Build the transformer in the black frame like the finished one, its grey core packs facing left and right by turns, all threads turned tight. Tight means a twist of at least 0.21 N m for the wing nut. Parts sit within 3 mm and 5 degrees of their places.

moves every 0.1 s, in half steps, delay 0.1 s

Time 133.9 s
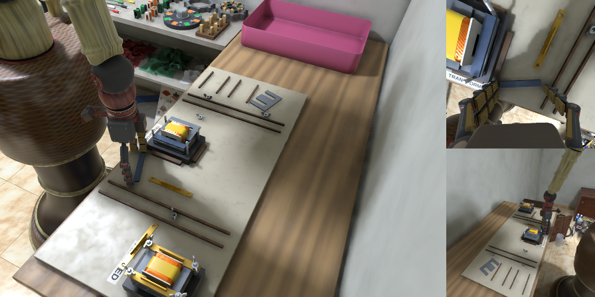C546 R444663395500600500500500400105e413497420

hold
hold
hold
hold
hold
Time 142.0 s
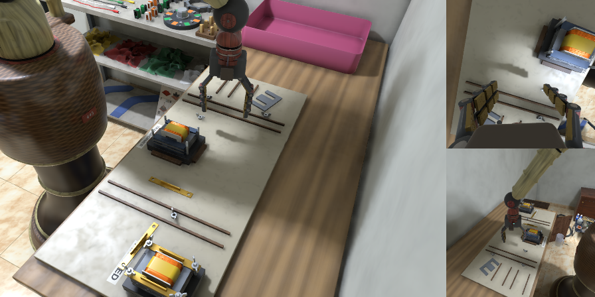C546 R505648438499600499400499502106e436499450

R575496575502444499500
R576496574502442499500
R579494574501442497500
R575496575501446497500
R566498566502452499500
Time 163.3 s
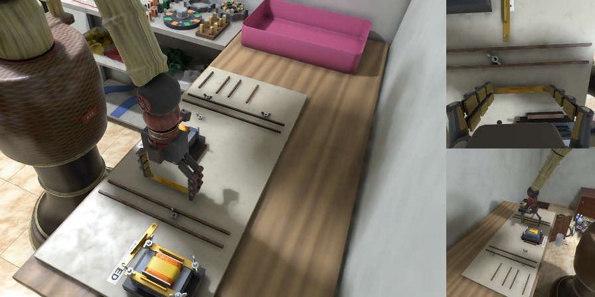C546 R469661379500600500409500542123e423504415

R501434519
R504456538
R506472559
R504480582
R506482598
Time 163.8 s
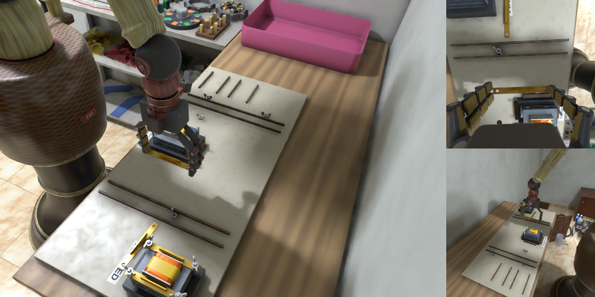C546 R470646387500600500409500542123e418493424

R506482605
R506482602
R507484592502498499500
R505490579
R503504561
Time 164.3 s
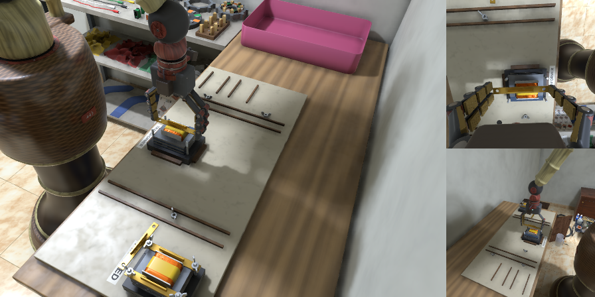C546 R472642413500600499409500542123e416487439

R500518543
R500524522
R500520507
R498510501
hold
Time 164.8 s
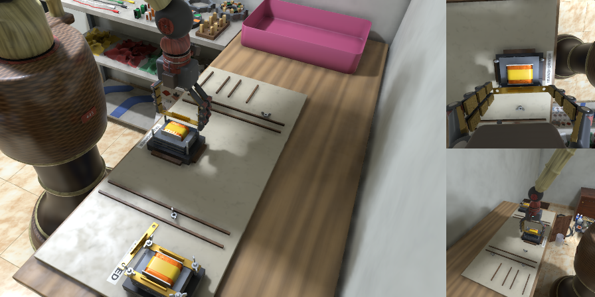C546 R473647423500600500409500541123e420489443

hold
hold
hold
R498498497
hold
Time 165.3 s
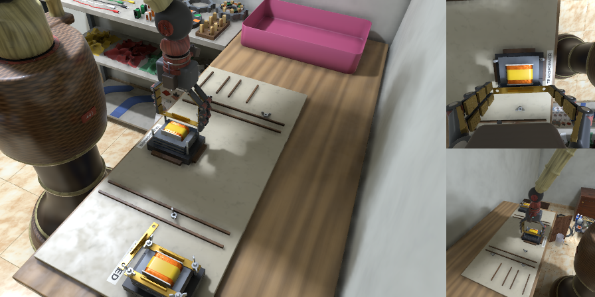C546 R473647423500600500409500542123e420489443

hold
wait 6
R499496498
R499498498500502500500
hold
R497500499
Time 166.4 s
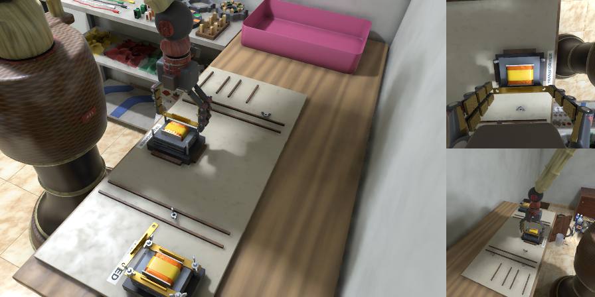C546 R473647423500600500409500542123e420489442

R497502499
R497502499
R499502498
hold
R497500499
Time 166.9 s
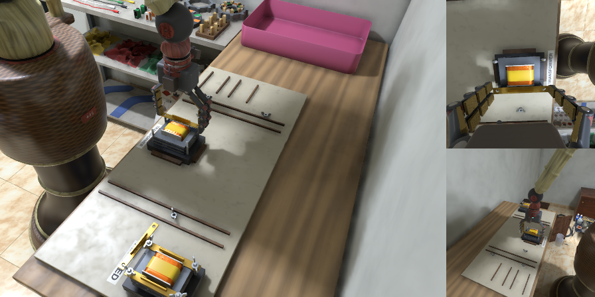C546 R473648423500600500409500542123e421490442

hold
hold
hold
R497504499
R497512499
R497514499
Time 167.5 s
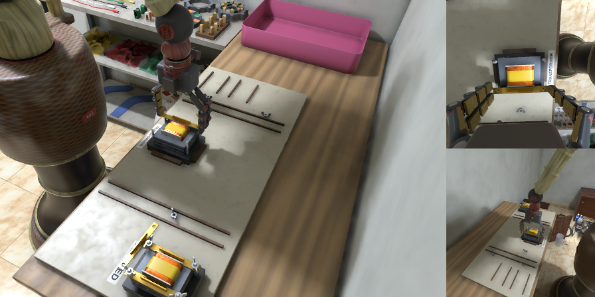C546 R473649423500600500409500542123e421491442

R499510498
R498504497
R495500496
R496498501
R496498505
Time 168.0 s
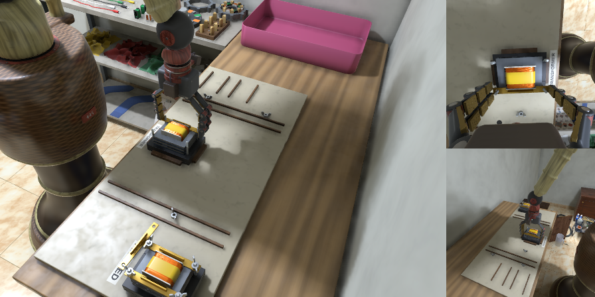C546 R473652423500600500409500542123e423493441

R494498502
R493498497
R493498500
R495498503
R496500501
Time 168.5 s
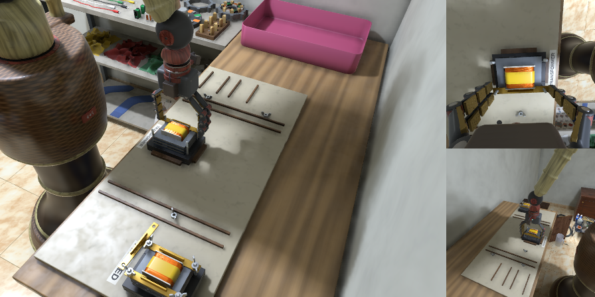C546 R473652423500600500409500542123e423492441

R495500496
R499500498
R503500501
R503500498
R500500493
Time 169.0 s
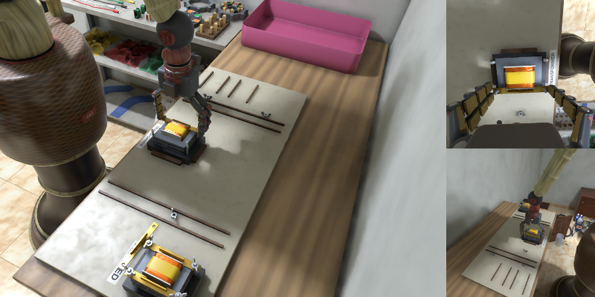C546 R473652423500600500409500542123e423493441

R502500496
R503500501
R502500499
R498500497
R496500498
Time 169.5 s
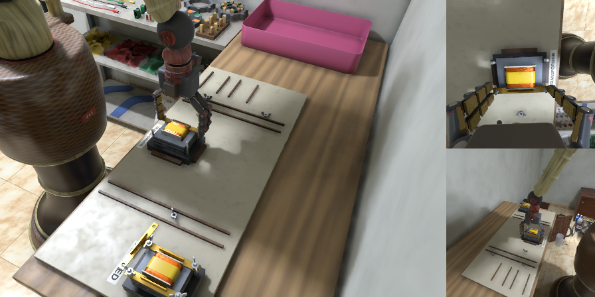C546 R473652423500600500409500542123e424493441

hold
R497500499
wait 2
R497500499500500500510
R497500499500500500507
hold
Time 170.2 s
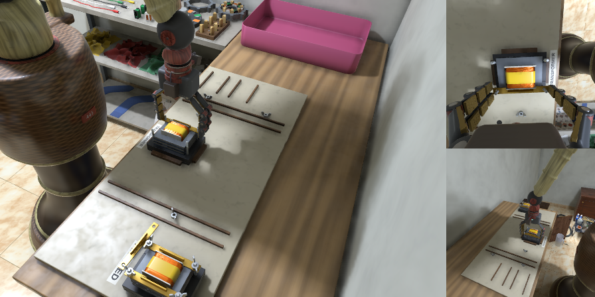C546 R473652423500600500409500542123e423493441

hold
R497500499
hold
hold
hold
R497482499
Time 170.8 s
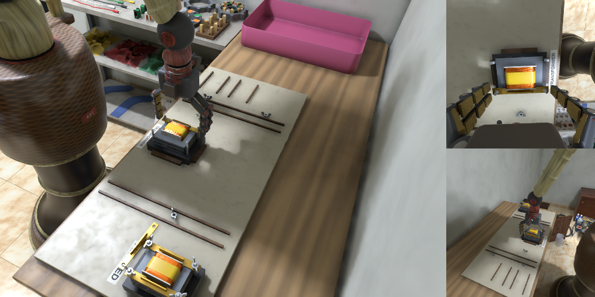C546 R473653423500600500409500542130e423493441

R497466499
R497450499
R497446495
R495458482
R493476464500500500460
